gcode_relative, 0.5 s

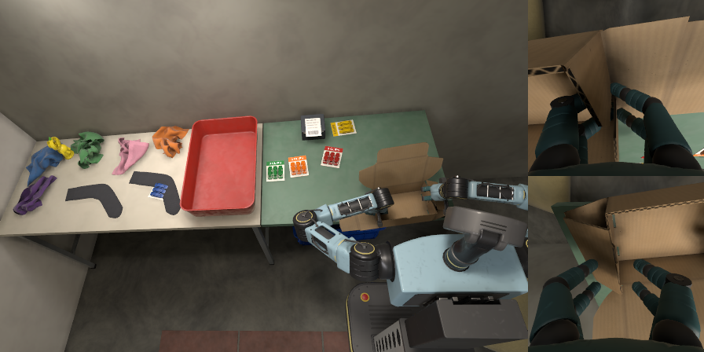R 425 -112 115, 37 0 -93, 0 100 0, 46, tips 19 -31 131, 19 31 131, -19 32 131, -19 -31 131. L 411 116 20, 24 -1 -97, 2 100 0, 0, tips 20 -2 127, 19 -15 128, -19 -7 126, -19 7 125. Base. Camera -194 391 1390, 50 14 -85, 2 -99 -15

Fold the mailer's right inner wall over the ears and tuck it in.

T1 G91 G1 X-0.7 Y-23.0 Z21.5 A12.4 B4.1 C4.1 S58.1
T1 M100 (thumb) 0.0 -6.3 0.1
T1 M100 (index) 0.0 6.4 0.1
T1 M100 (middle) 0.0 4.8 0.3
T1 M100 (ring) 0.0 -5.9 0.1
T2 G91 G1 X-0.4 Y0.3 Z-6.9
